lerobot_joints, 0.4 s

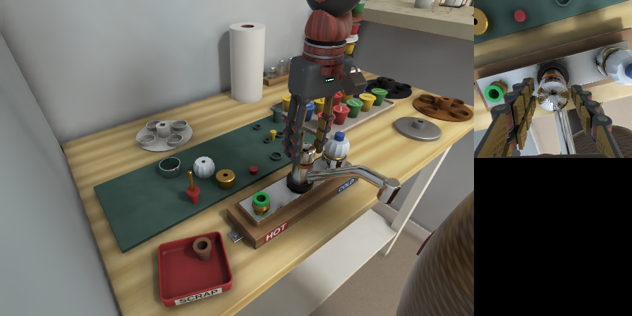R joints -11 1 40 110 0 28 24, 444 82 150, 0 0 -100, -23 -97 0, 50. Torso joints 414. Camera 174 451 471, 63 -46 -62, -60 -80 -2
{"j1.pos": -11.0, "j2.pos": 1.4, "j3.pos": 40.5, "j4.pos": 110.1, "j5.pos": -0.1, "j6.pos": 27.6, "j7.pos": 24.2, "grip.pos": 38, "t1.pos": 414.2}

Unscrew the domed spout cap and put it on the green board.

{"j1.pos": -11.1, "j2.pos": 1.2, "j3.pos": 40.7, "j4.pos": 110.2, "j5.pos": -0.3, "j6.pos": 27.3, "j7.pos": 76.7, "grip.pos": 38, "t1.pos": 414.2}
